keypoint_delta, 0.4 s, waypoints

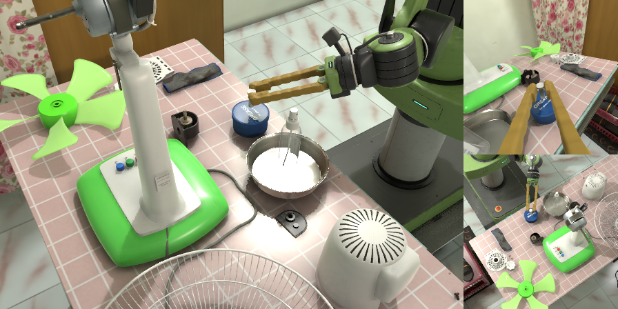R 49 554 700, -93 35 9, 9 -4 100, 14. Camera 643, 0 72 69, 100 0 0

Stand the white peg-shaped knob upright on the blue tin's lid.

R500517499502499515499500487
